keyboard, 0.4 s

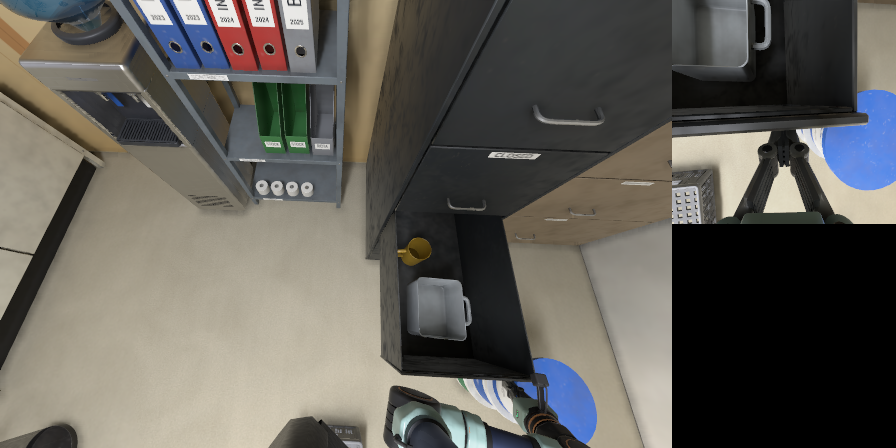R 478 788 -170, 15 91 38, 99 -14 -5, 0. Base. Head -50 69. Camera 1440, 0 93 36, 100 0 0

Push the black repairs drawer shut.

> d4 r1 w76 i2 q1
